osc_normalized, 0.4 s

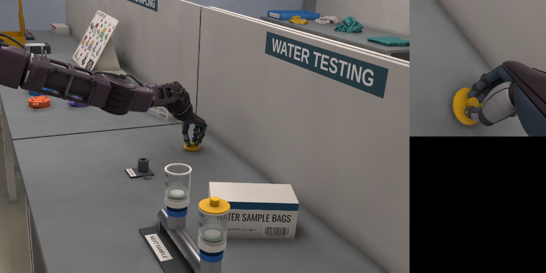R 690 -135 24, -1 0 -100, 100 -2 -1, 11, tips 13 25 104, 20 48 105, 5 49 105, -8 33 50, -18 33 45. Base. Camera -270 -1314 607, 61 71 -35, 77 -64 5

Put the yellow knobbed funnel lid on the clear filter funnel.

[-0.066, -0.080, 0.193, 0.000, 0.000, 0.000, 1.00, 0.000, 0.000, 0.000, 0.000, 0.000, 0.000, 0.000, 0.000, 0.000, 0.000, 0.000, 0.000, 0.000, 0.000, 0.000, 0.000, 0.000, 0.000]
